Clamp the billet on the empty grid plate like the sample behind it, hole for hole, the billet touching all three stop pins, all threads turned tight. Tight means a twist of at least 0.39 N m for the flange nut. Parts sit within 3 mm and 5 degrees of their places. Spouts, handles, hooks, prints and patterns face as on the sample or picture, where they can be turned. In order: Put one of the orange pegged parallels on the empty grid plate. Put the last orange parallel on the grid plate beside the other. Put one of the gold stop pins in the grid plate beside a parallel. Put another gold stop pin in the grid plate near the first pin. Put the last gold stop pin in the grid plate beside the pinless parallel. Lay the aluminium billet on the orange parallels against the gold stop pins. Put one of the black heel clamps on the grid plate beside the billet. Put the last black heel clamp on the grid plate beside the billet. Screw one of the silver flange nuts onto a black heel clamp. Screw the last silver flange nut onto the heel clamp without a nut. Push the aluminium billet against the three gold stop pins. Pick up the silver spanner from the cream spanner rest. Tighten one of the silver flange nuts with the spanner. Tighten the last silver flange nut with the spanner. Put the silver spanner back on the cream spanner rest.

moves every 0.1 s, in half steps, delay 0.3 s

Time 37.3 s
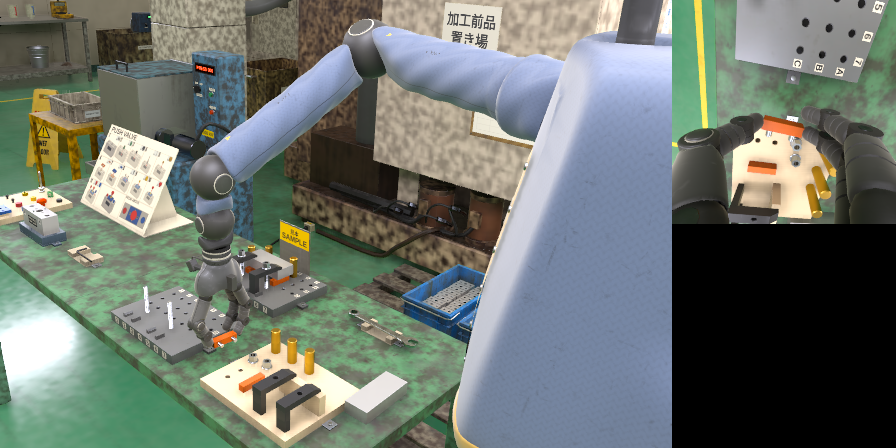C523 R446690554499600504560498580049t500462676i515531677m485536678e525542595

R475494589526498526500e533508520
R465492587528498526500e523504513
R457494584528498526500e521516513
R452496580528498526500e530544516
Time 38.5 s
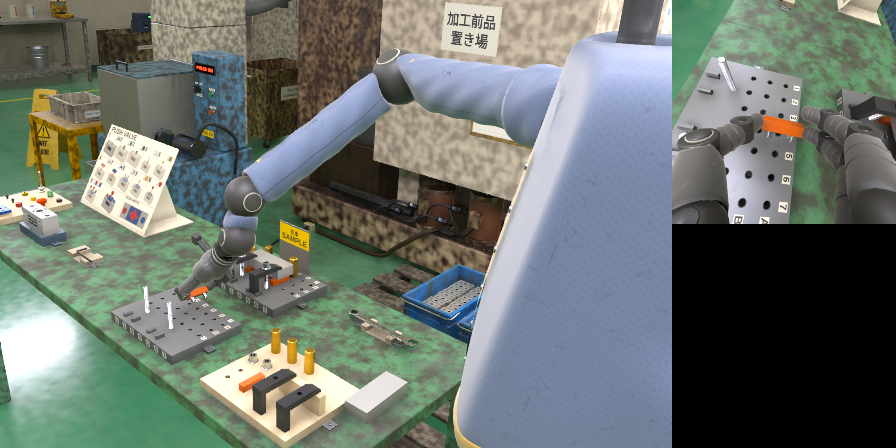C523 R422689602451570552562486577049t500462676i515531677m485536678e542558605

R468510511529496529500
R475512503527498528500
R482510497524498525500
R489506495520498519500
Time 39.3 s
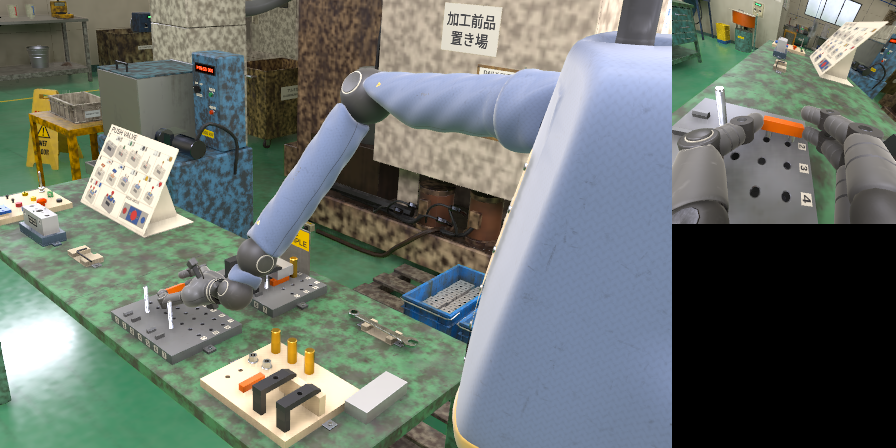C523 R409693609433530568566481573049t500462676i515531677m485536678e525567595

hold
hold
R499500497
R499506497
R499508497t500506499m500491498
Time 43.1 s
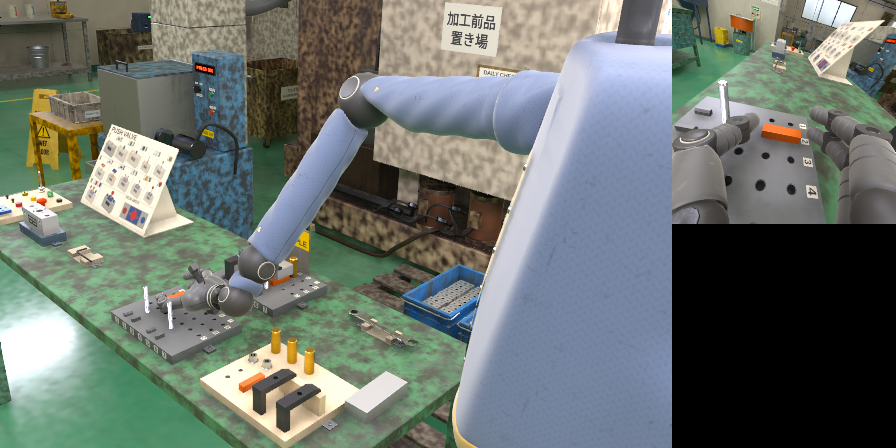C523 R410694607435530570569484571064t500456677i515542678m485543678e526570595

R497484497474526505500t500512500i500489500m500488500
R499486497475526503500t500501500i500499500m500499500
R498486499475526503500t500501500i500499500m500499500
R496486500475528503500t500504500i500495500m500495500
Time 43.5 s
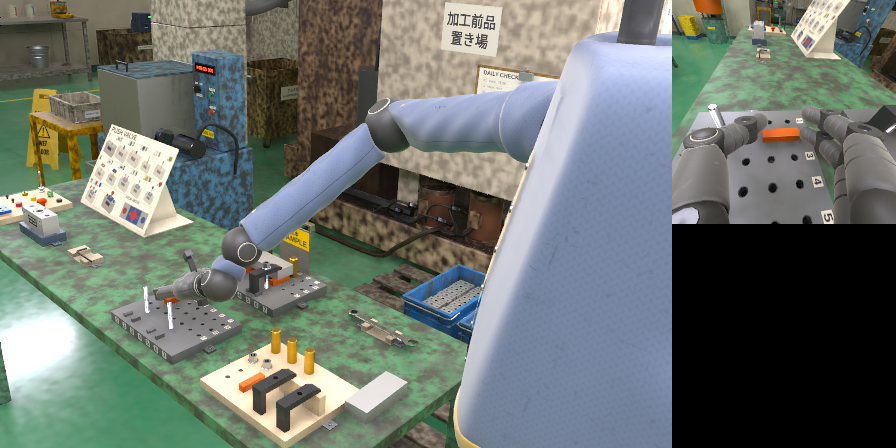C523 R410691608448543574581498558040t500468677i515531678m485531678e540586600

R494488498475528503500t500505500i500495500m500495500
R496490498475528503500t500504500i500495500m500495500
R496490498475528503500t500503499i500499499e482580448
R496490498473530502500t500501500i500499500m500499500e472574441
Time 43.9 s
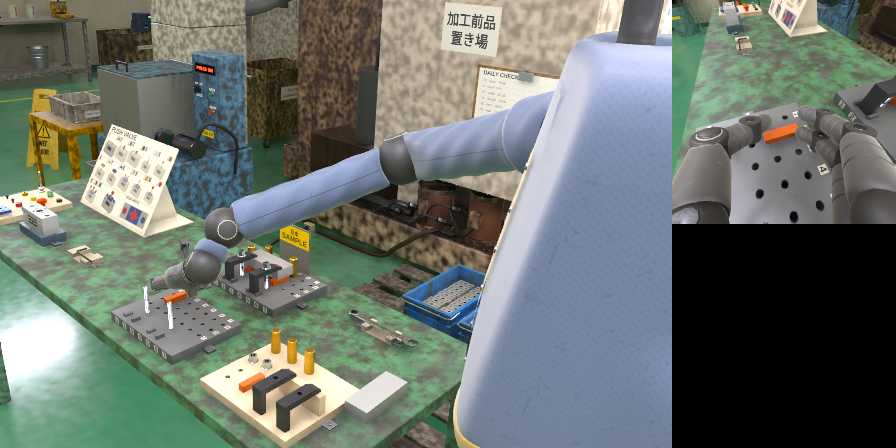C523 R410690609461556573591509541030t500474677i515526678m485526678e546605597

R496492498473530502500e462562439
R496492498475528503500
R494494498475528503500e449540439
R493492497475530503500e447544429
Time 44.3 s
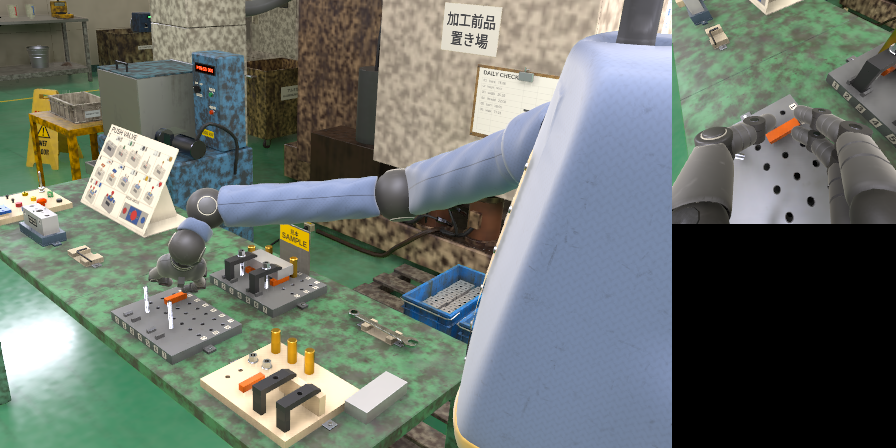C523 R410689609475570567597517520021t500478676i515522677m485521678e544622586

R495494496475530503500e447548418
R495494496475528503500e447540418
R494496498475528503500e447530423
R493494497476528501500e449518430
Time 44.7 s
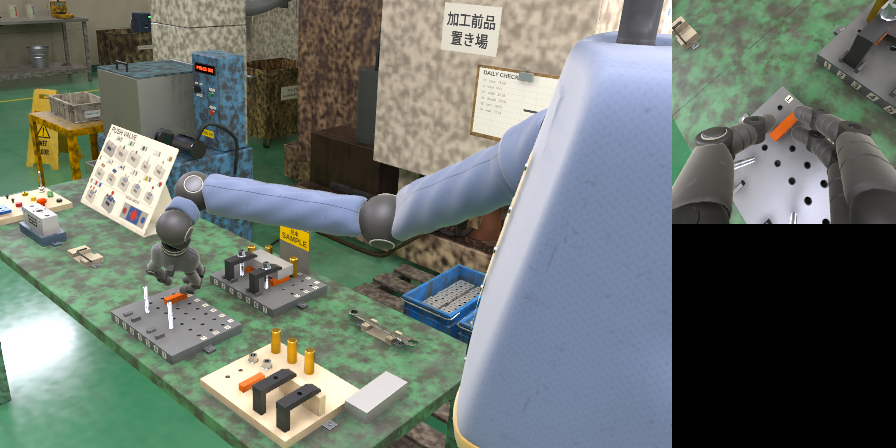C523 R410690610485582556598520496021t500478677i515521678m485521678e535633573

R495494496478528502500e457510442
R495492496478528502500e463500457
R496492500477528504500e465486475
R494490500477530504500e463472489
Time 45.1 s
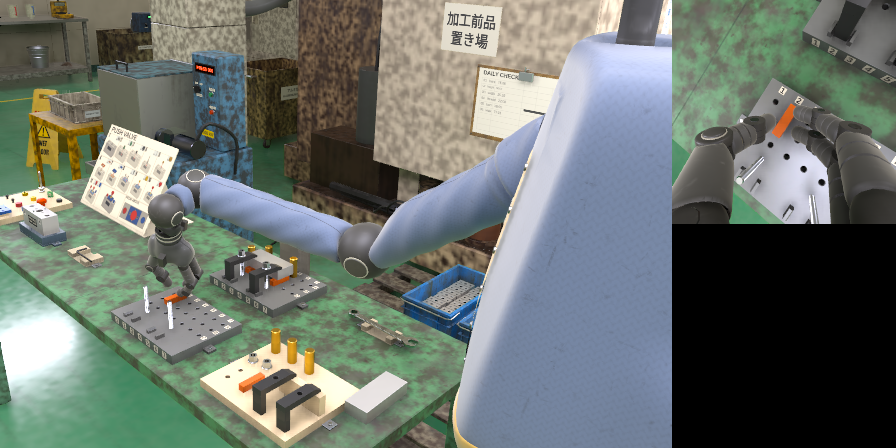C523 R409691610494592540595518473021t500478677i515521678m485521678e524641554

R495490502477530504500e466466499
R496494498475528503500e471464503
R498494499475526503500
R501496498480522503500
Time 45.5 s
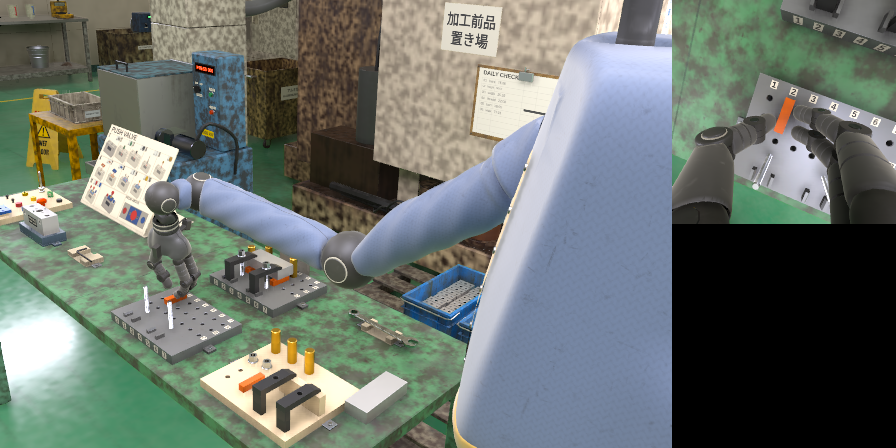C523 R409692610499597522586512451021t500478677i515521678m485521678e516641545

R500494500487518501500
R501494498491510501500
R502494496e496480520
R502496494500502500500
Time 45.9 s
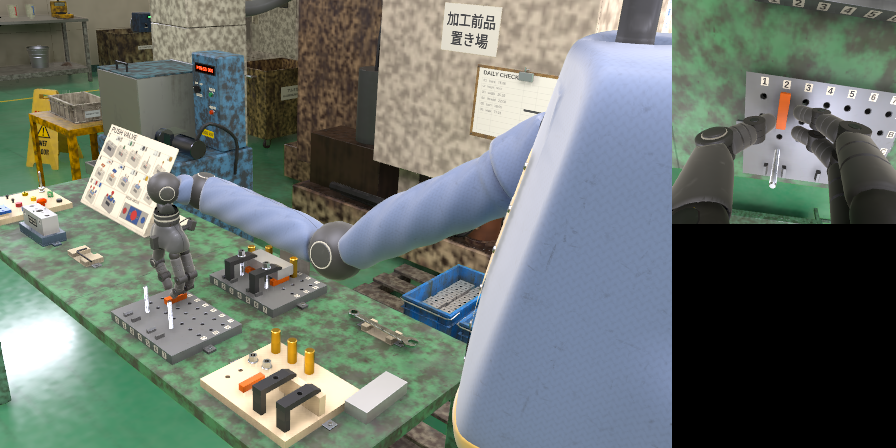C523 R408692610500600504575503434021t500478677i515521678m485521678e510635544

R502494496500502500500
hold
hold
hold
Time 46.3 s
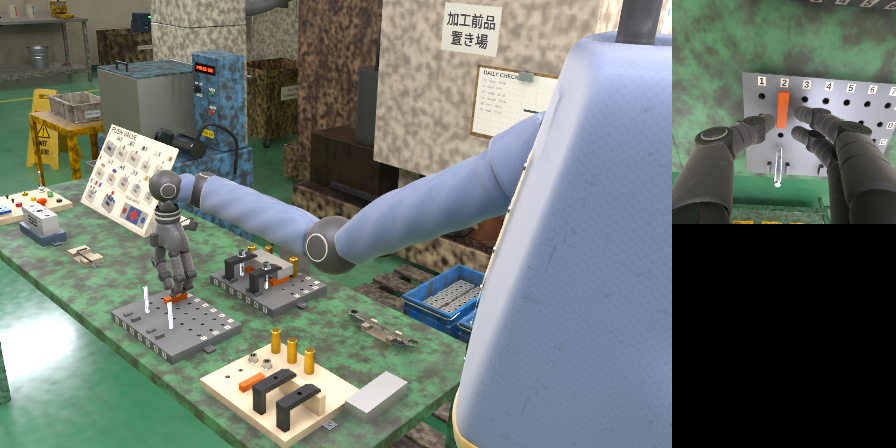C523 R408692610500600500572500431021t500478677i515521678m485521678e509633545

hold
hold
R502494494
R502492494
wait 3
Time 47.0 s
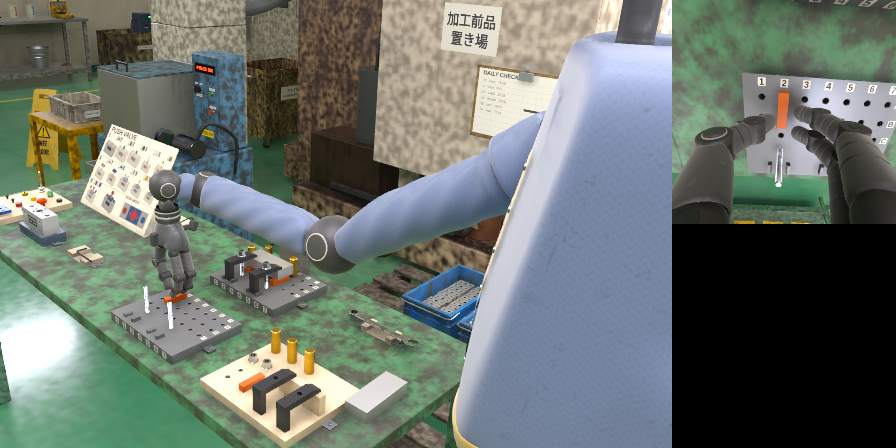C523 R408692610500600500572500430021t500478677i515521678m485521678e508633545

R506502502
R509510510
R508520507500502500500
R504524502
R503520497
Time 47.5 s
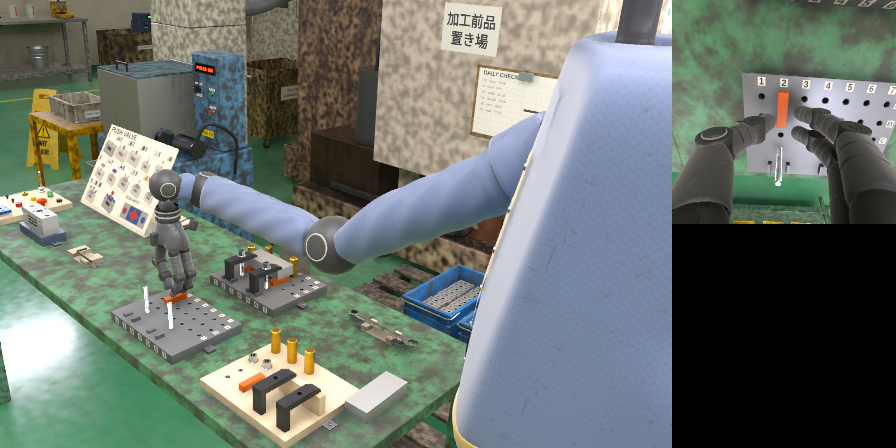C523 R408692610500600500572500430021t500478677i515521678m485521678e509633545

R502510494
R502502494
hold
hold
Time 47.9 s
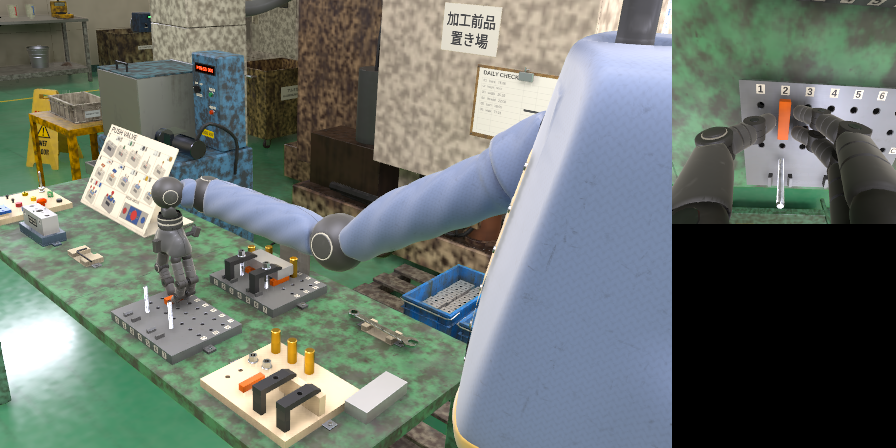C523 R409698612500600500571499430021t500478677i515521678m485521678e511633548

Rt500504500i500496500m500496500
R502496496t500505500m500495500
Rt500505500i500495500m500495500
Rt500499500i500495500m500495500
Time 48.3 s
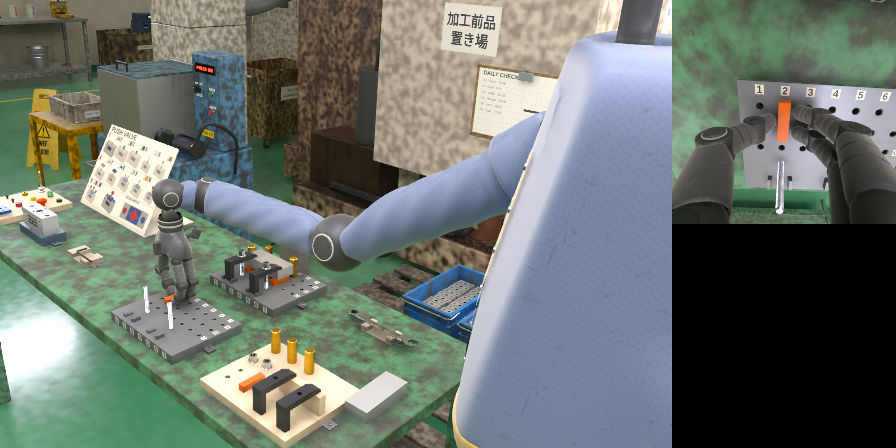C523 R409699612500600500571500430021t500478677i515521678m485521678e511633549

Rt500499500i500499500m500499500
Rt500505498i500498499m500497499
Rt500510497i500496498m500495498
Rt500513495i500493497m500492497
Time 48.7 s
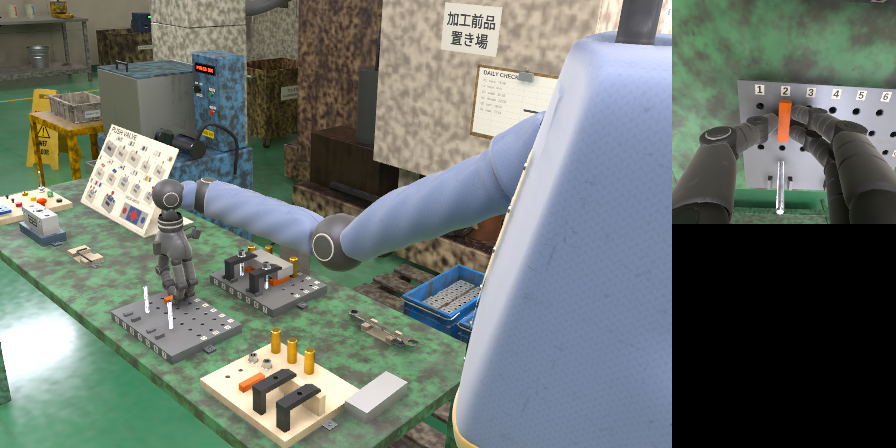C523 R409699612500600500571500430013t500481677i515517678m485517678e512633549

Rt500511496
Rt500511496i500492497m500492497
hold
hold
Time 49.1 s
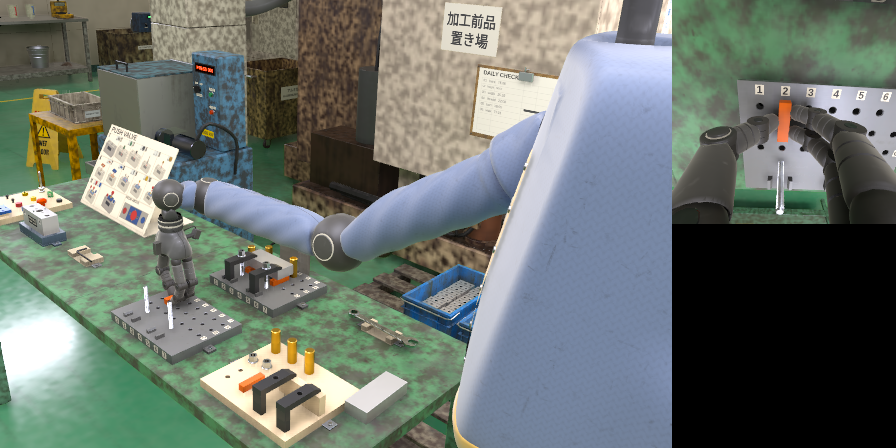C523 R409699612500600500571500430011t500483676i515517678m485516678e512633549

R502488494
R502482494
R502472496
R499466493
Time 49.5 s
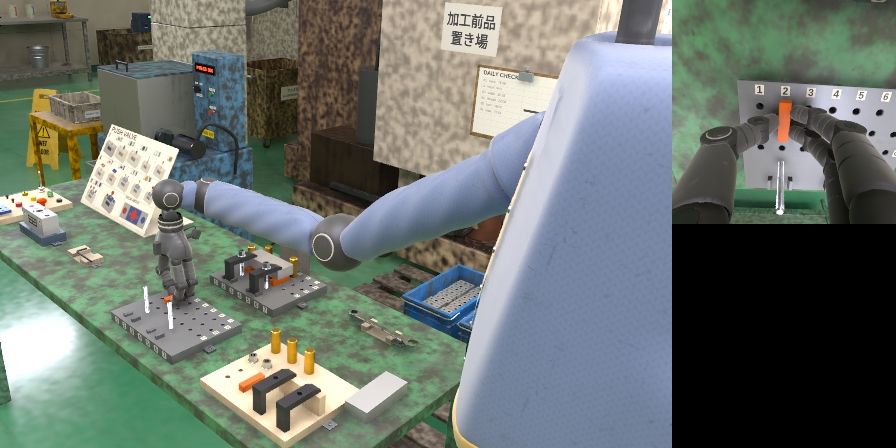C523 R409699612500600500571500430011t500483676i515516678m485516678e512633549

R483466478
R469476464
R471492465
R484504476
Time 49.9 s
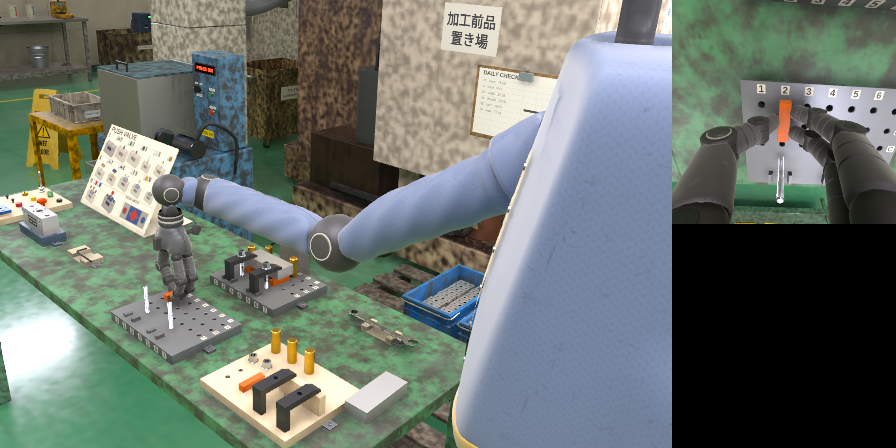C523 R409695612500600500571500430011t500483676i515517678m485516678e510633547

R494504487
hold
hold
R500494494
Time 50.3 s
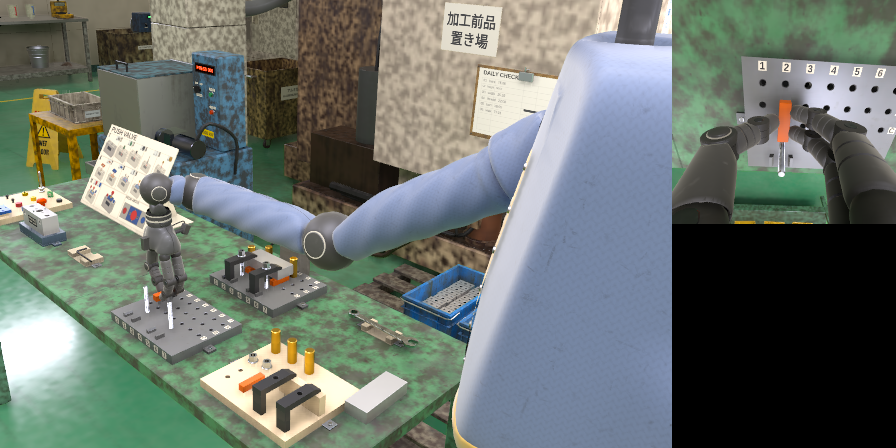C523 R403694606500600500571500430011t500483676i515517678m485516678e507631545

R500494494
hold
hold
R502500494500498500500
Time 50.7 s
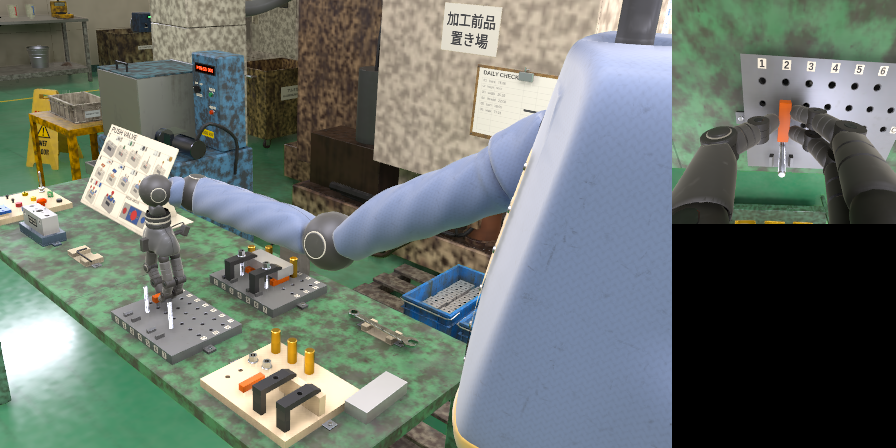C523 R403694606500600500571500430011t500483676i515517678m485516678e507631545

R500508494
R500512494
R502510496
R502512496
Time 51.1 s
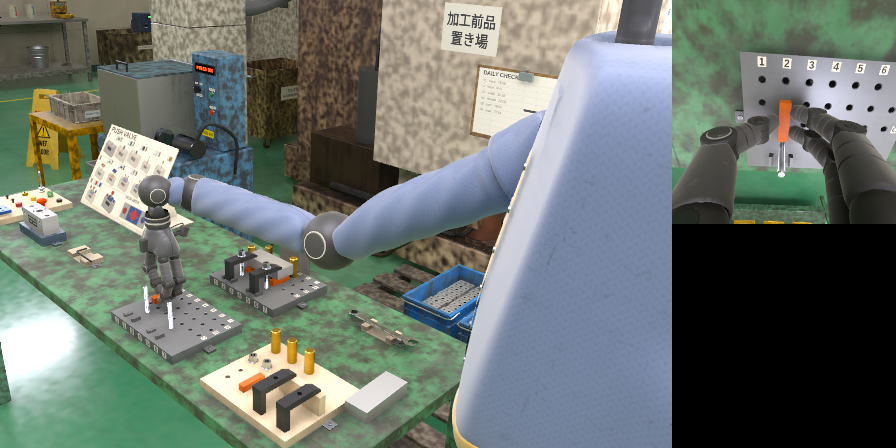C523 R403695605500600500572500430011t500483676i515517678m485516678e507631545

R502516494
hold
hold
hold
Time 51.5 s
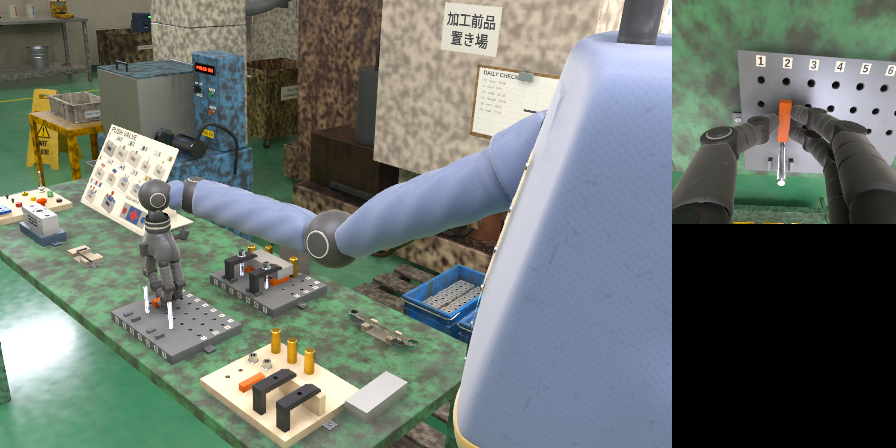C523 R403698605500600500572500430011t500483676i515516678m485516678e508630547

R500496494t500508497i500494498m500493497
Rt500503499i500498499m500498499
Rt500499500i500501500m500501500
Rt500498500i500502500m500502500
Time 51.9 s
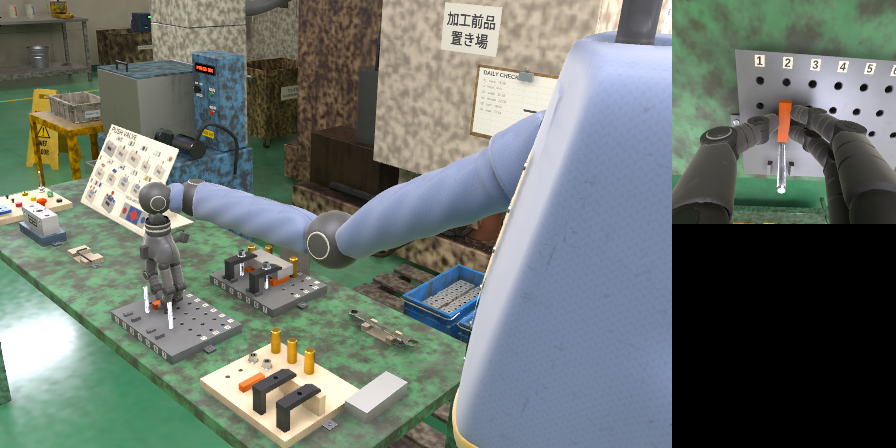C523 R403699606500600500572500430011t500483676i515516678m485516678e509631547

Rt500497500i500503500m500503500
R502496494
Rt500498500
Rt500498500
R502494496t500498500
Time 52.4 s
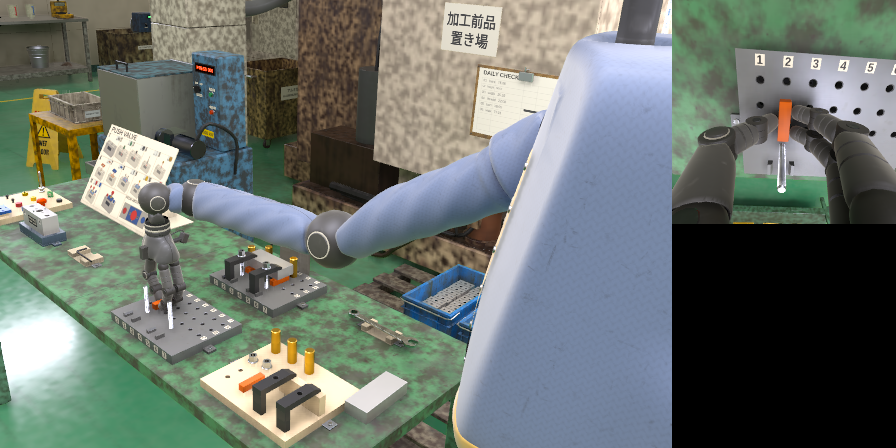C523 R403699605500600500572500430016t500481676i515519678m485519678e509631547

R502488496
R502478496m500501500
R502470496
R499466497
R494468504
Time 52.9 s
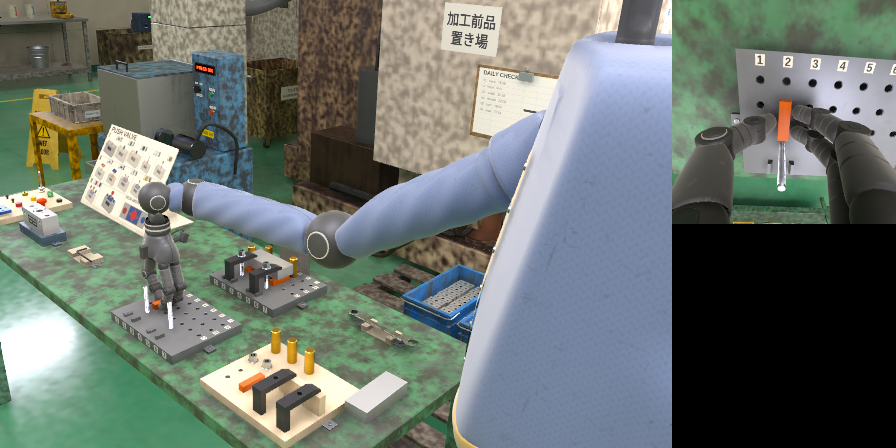C523 R403698605500600500572500430019t500478676i515520678m485520678e508631547

R487474510
R487482512
R490490509
hold
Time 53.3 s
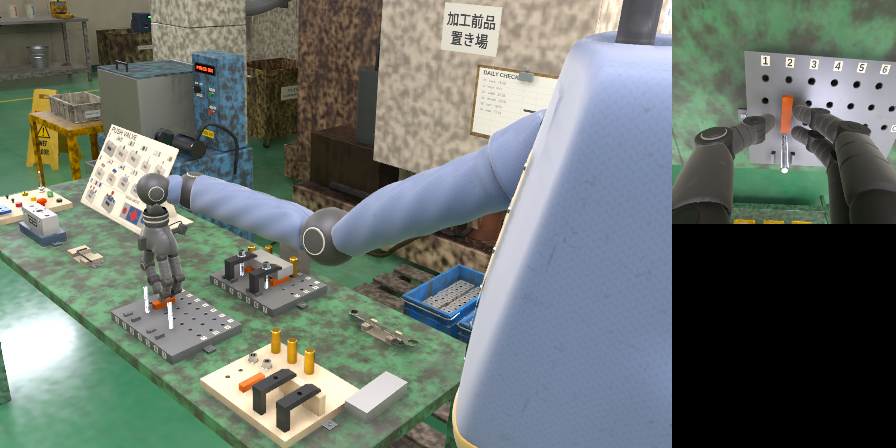C523 R401693606500600500572500430020t500478676i515520678m485521678e507629546

R501494498
hold
hold
R502494494
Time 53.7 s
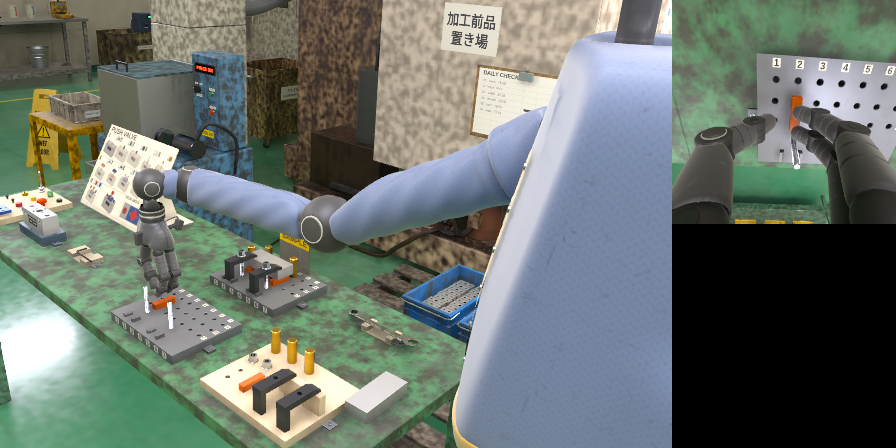C523 R399691609500600500572499430020t500478676i515520678m485521678e505624550

Re499478519
Re496460531
Re494446541
Re494444541
Re493444538
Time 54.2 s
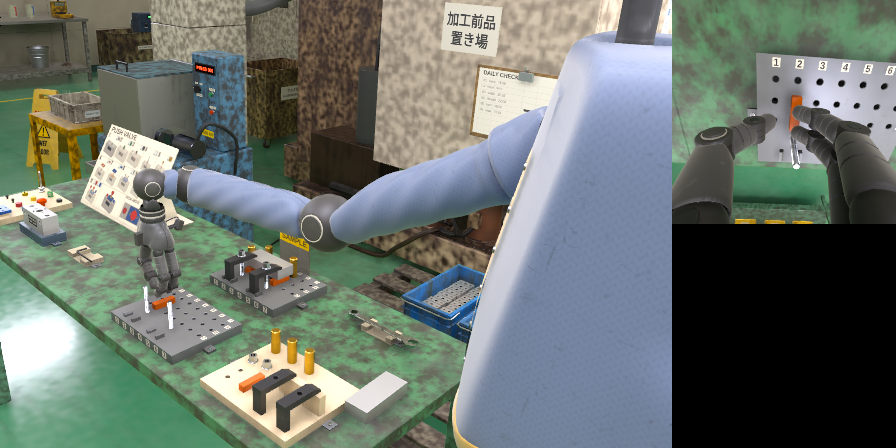C523 R399691608500600500572500430020t500478676i515520678m485521678e505623551

R504494495e493444534
R506494496e494444532
Re491444527
Re491448522
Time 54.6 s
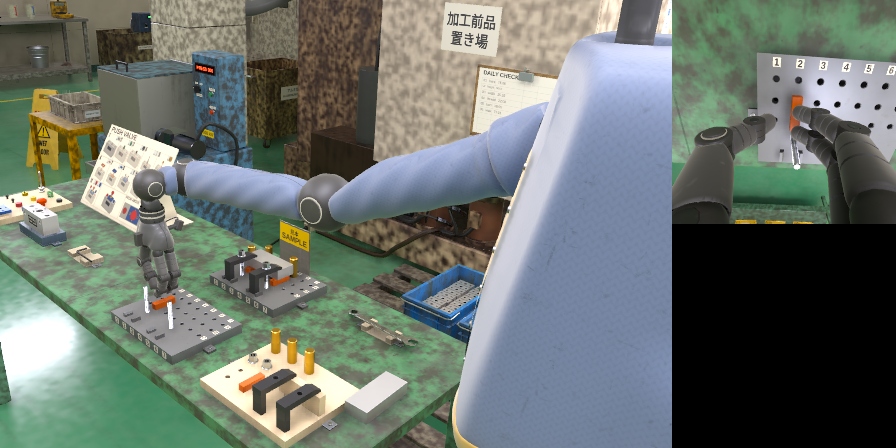C523 R399692609500600500572500430020t500478676i515520678m485521678e504615557

R503492497e489450517
Re487452512
Re485452509
Re483454504
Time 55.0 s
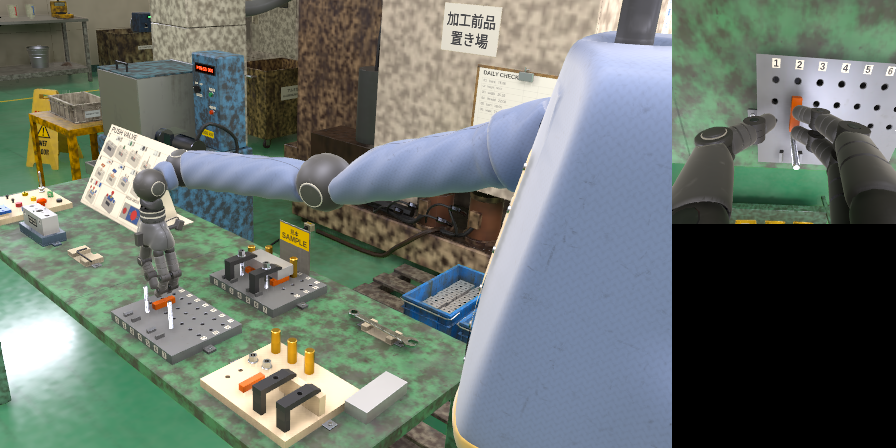C523 R399692608500600500572500430020t500478676i515520678m485521678e503605562

R506494496e482454501
Re480456496
Re477456493
Re475458488
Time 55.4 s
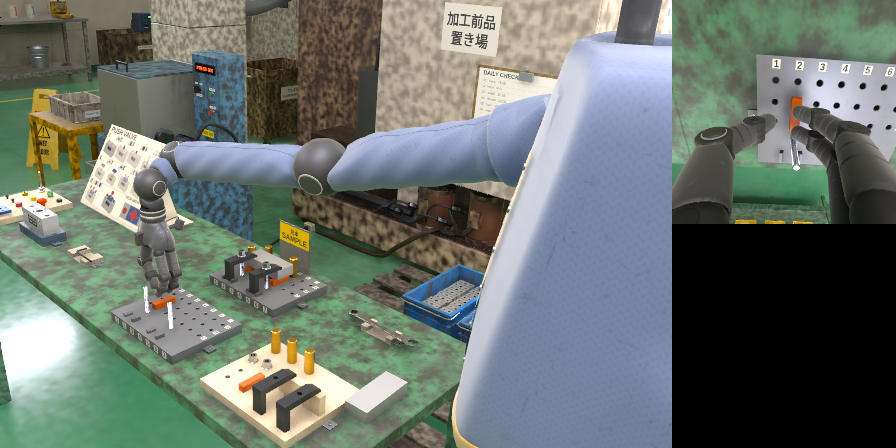C523 R399692608500600500572500430020t500478676i515520678m485521678e502598564

Re474460485
hold
R506494496e472466478
Re469464475
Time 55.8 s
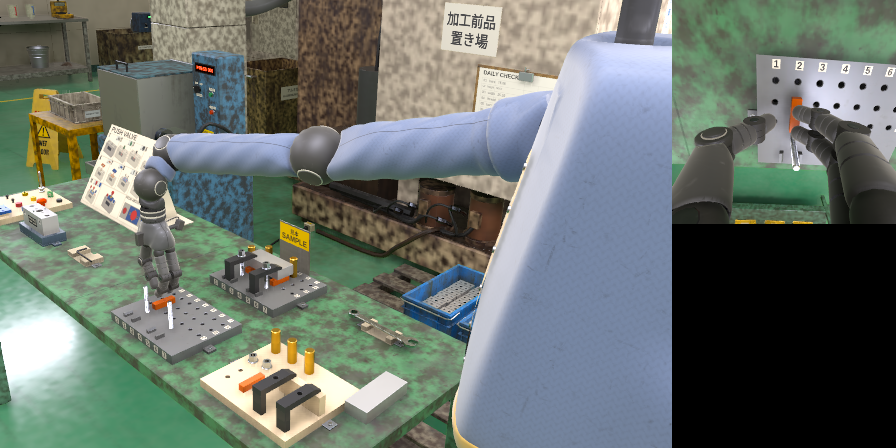C523 R399692608500600500572500431020t500478676i515520678m485521678e499592565

Re468466472
R507492494
Re471478471
R509494493
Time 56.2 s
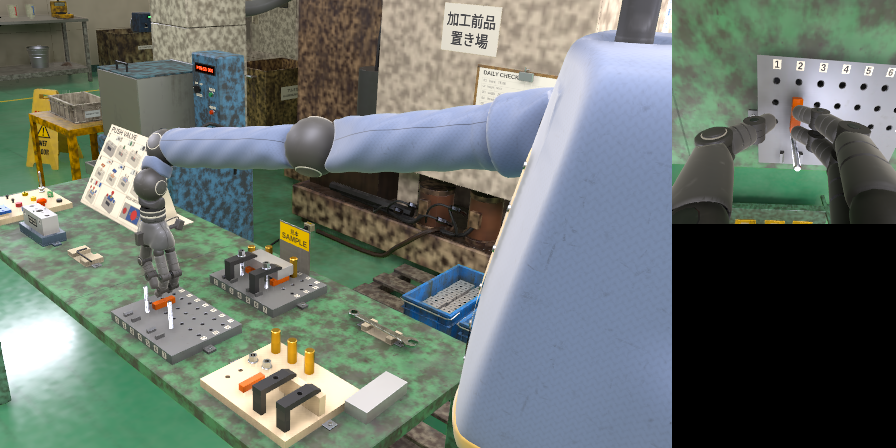C523 R399692609500600500572500431020t500478676i515520678m485521678e497587564

Re473482472
hold
hold
hold
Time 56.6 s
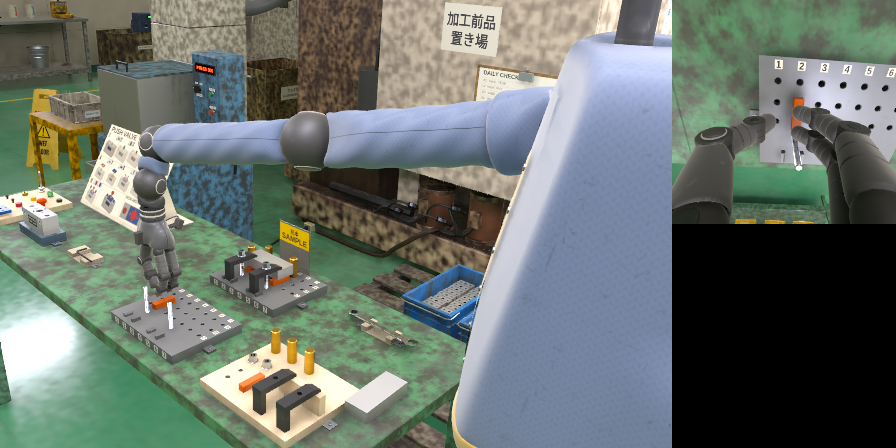C523 R399691609500600500572500431020t500478676i515520678m485521678e495584562

R510494491e487492488
Re490488492
Re491488494
hold
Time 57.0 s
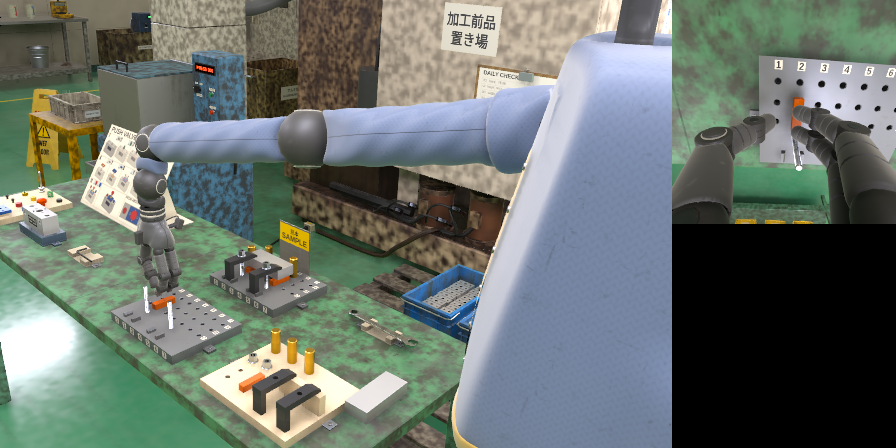C523 R398692609500600500572500431020t500478676i515520678m485521678e494583561

hold
hold
R513480488
R518464482e527482541
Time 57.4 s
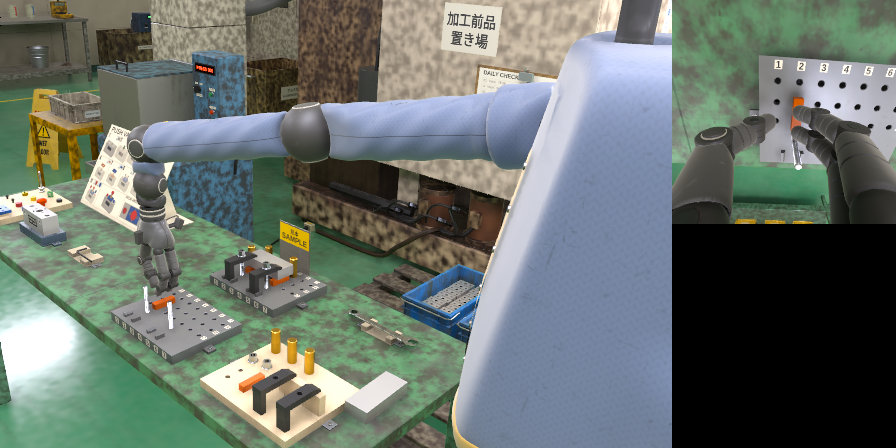C523 R398691609500600500572500431020t500478676i515520678m485521678e495580564

R530458473500502500500e544474561
R537464457
R539466451498500499500
R546468441
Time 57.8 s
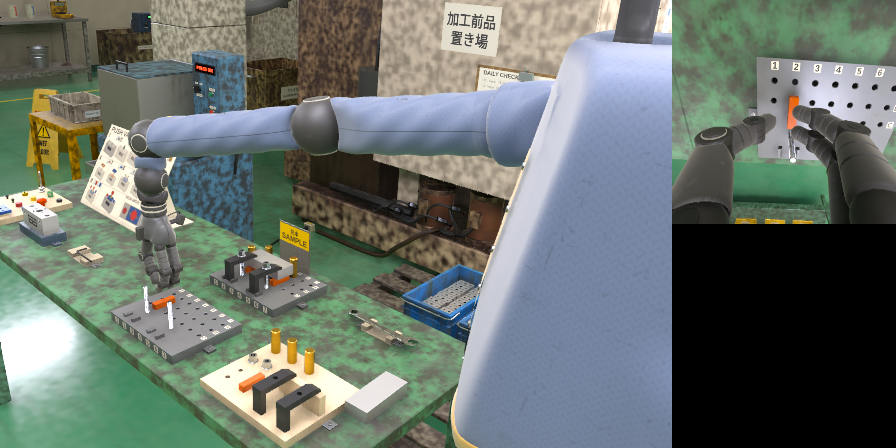C523 R400687607500600500572500431020t500478676i515520678m485521678e500578571

R556474426e551492549
R567480415e553476550
R572484408497500497500e546452540
R575490405e538442533
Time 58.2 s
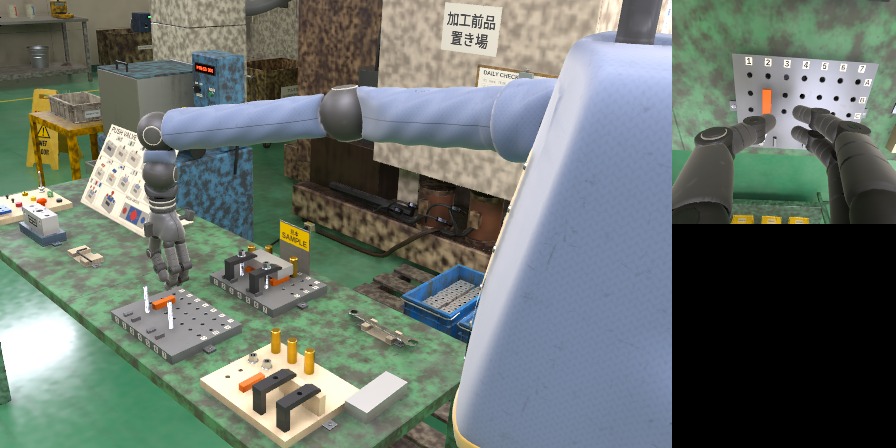C523 R409681597500600500572501431020t500478676i515520678m485521678e514574585

R575494405e524438525
R574500407e518436518
R572504406495500496500
R574506407e519482512
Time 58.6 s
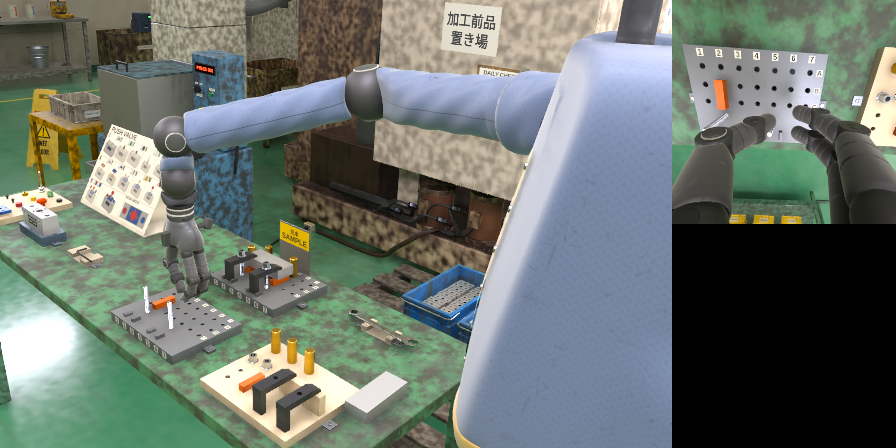C523 R424679578500600500572500431020t500478676i515520678m485521678e526565596

R574510407e517500511
R572510408e520506510
R572516408e514520508
R570520407e507526503
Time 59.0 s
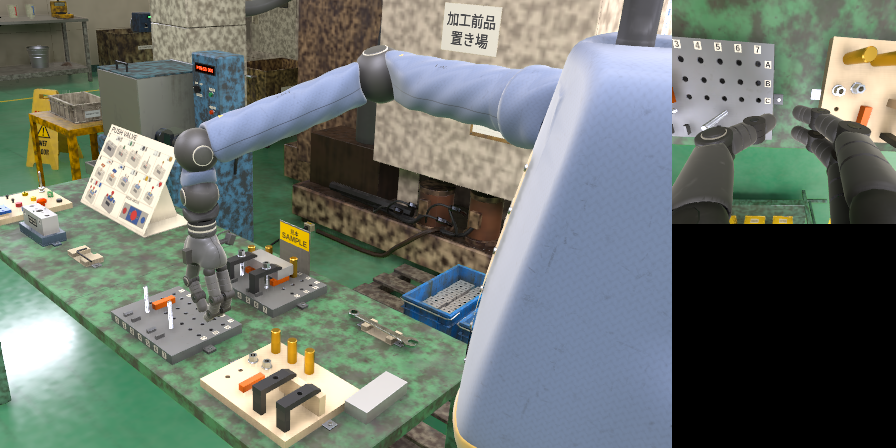C523 R440680560502600499572498431020t500478676i515520678m485521678e531556600

R570526407497500497500e506528502
R564524416
R561536423
R545532443
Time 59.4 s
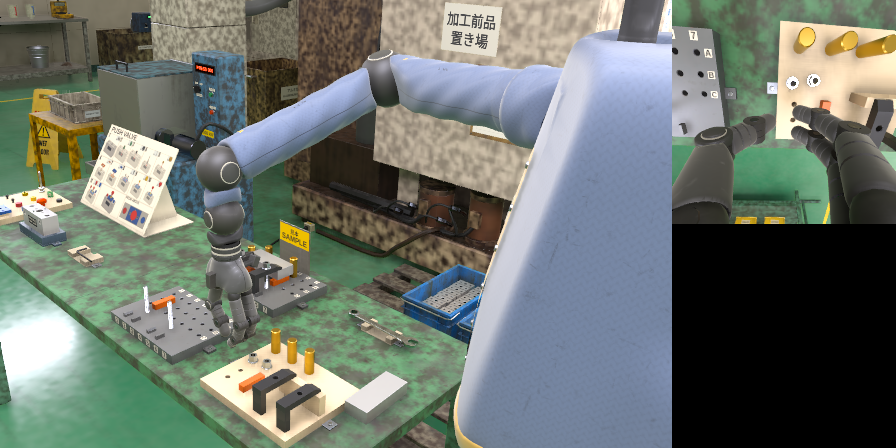C523 R455684541502600498572498430020t500478676i515520678m485521678e534558601

R527528466
R513518484
R505508493
hold
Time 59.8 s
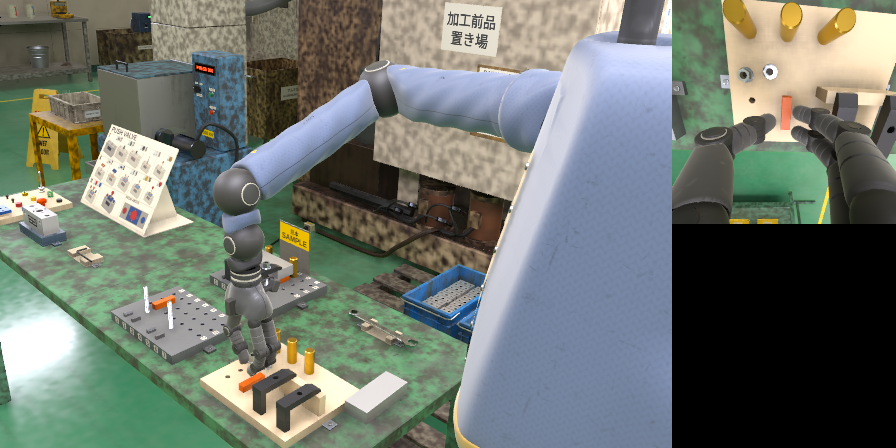C523 R466691527503600498572497430020t500478676i515520678m485521678e534564601

hold
hold
hold
hold
hold
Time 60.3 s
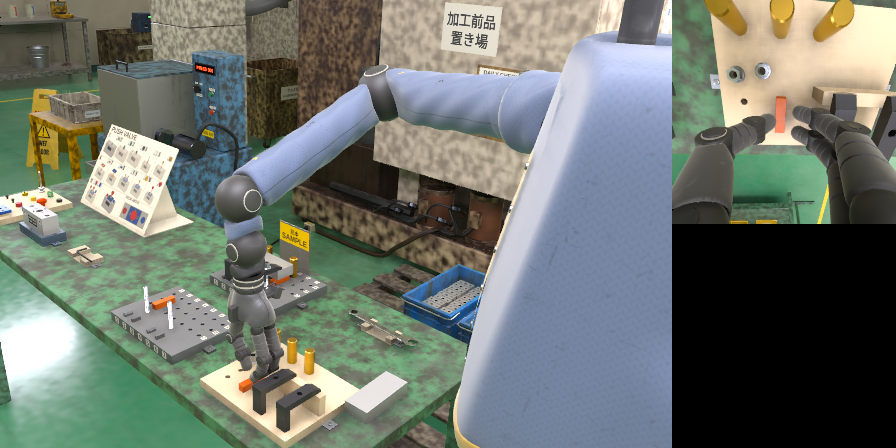C523 R467693526503600497572496430020t500478676i515520678m485521678e533566600

R499500497
hold
R501498498
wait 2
R498506499
R496516500
R497522501
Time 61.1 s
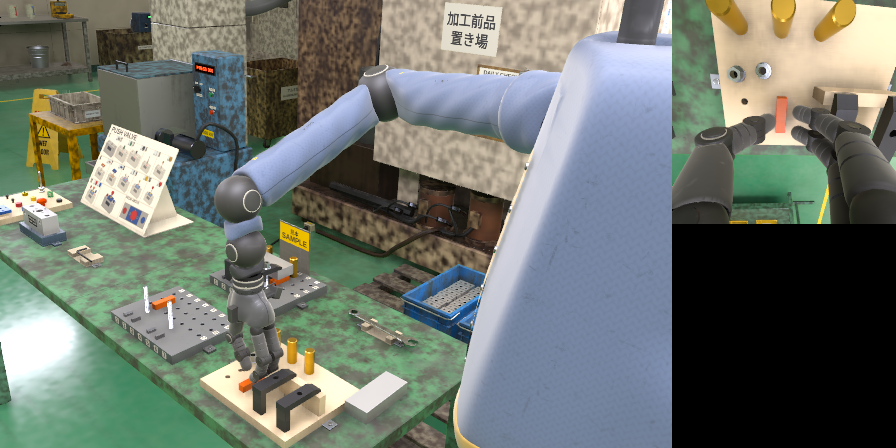C523 R466693526503600497572496430020t500478676i515520678m485521678e533566600

R500524500
R503518499
R502512496
hold
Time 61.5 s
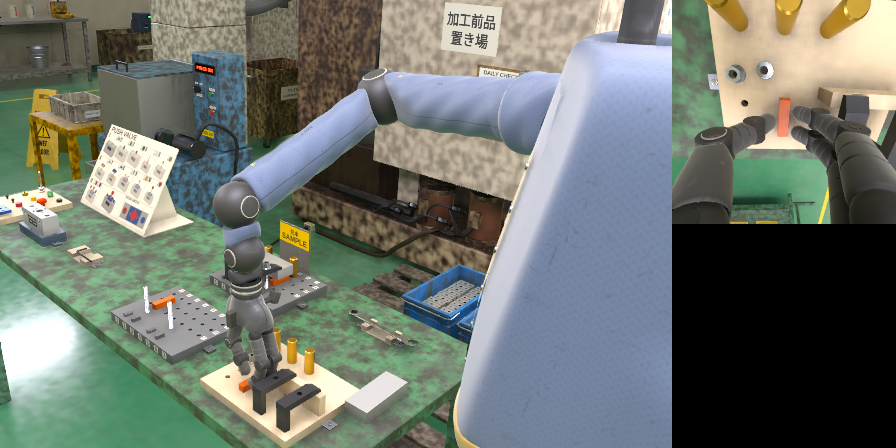C523 R466697527503600497572496430020t500478676i515520678m485521678e533568600

hold
hold
R501498498t500504500i500496500m500495500
hold
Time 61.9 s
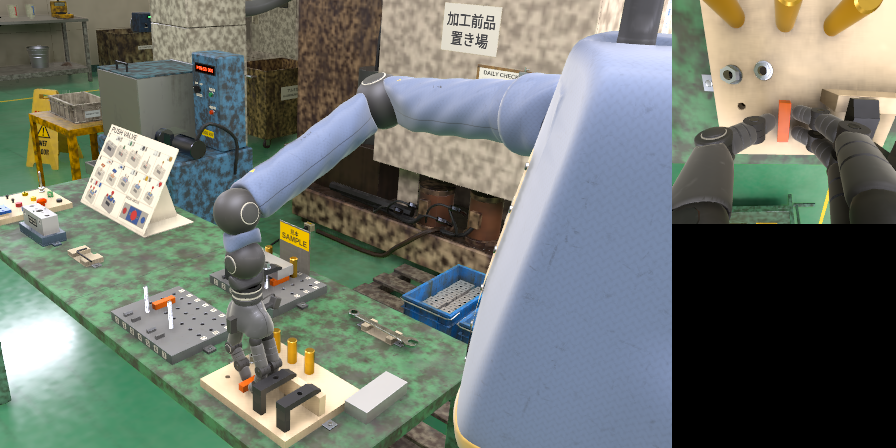C523 R466700527503600497572496430020t500478676i515520678m485521678e533570599

Rt500504500i500496500m500495500
Rt500504500i500495500m500494500
Rt500502499i500498499m500498499
Rt500506497i500496498m500495497
Rt500510496i500493497m500493496
Rt500510496m500492497
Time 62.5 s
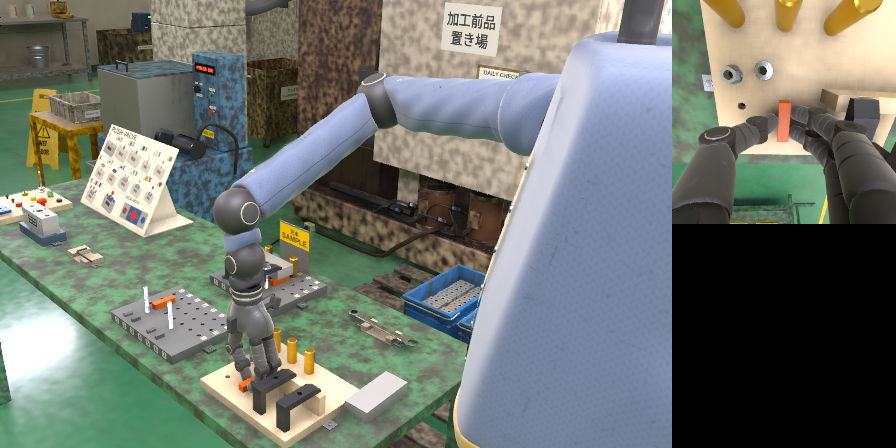C523 R466700527503600497572496430013t500481677i515517678m485517679e533570599

hold
hold
R501490498
R501484498
R501474498e501482503
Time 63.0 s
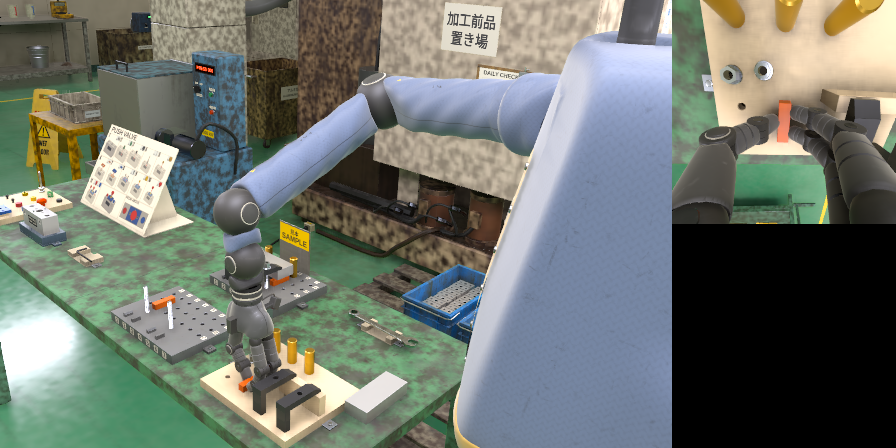C523 R466700527503600497572496430011t500483676i515516678m485516678e533570599

R498468499
R487464516
R472466536
R454470561
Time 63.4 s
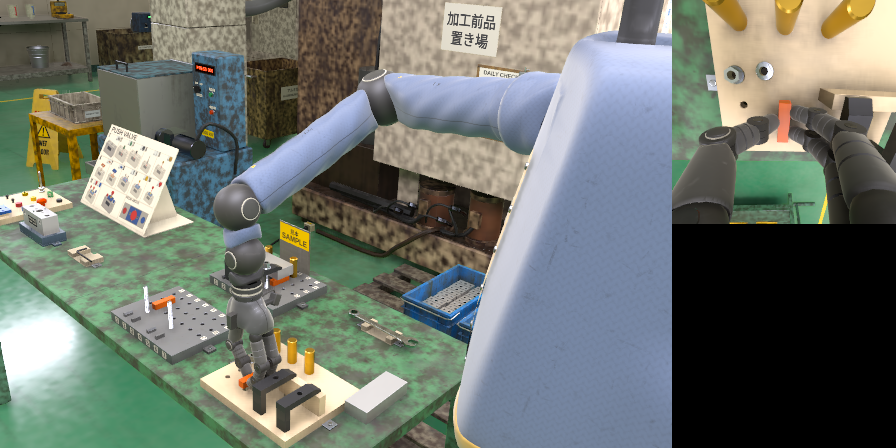C523 R466697527503600497572496430011t500483676i515516678m485516678e533569600

R441476576
R436482584e496486498
R436486584500500500500e491484496
R436490584e486488492
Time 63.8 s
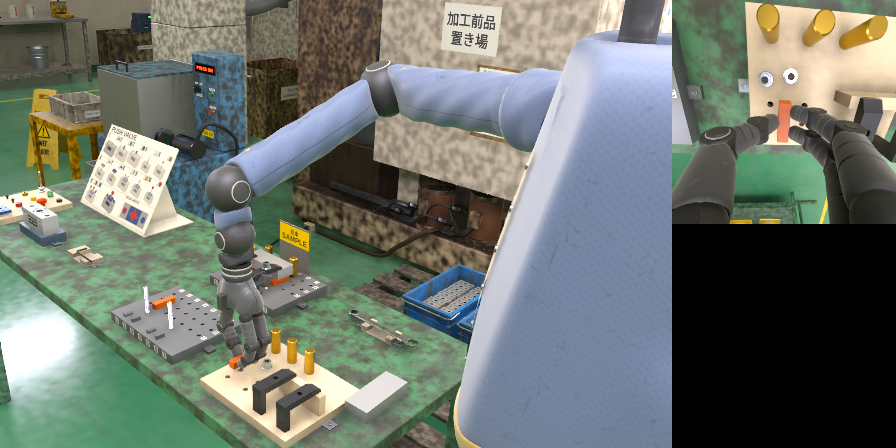C523 R458691537503600497572496430011t500483676i515516678m485516678e534564601

R438494585e480498490
R435492586e476494486
R437498587
R435496586
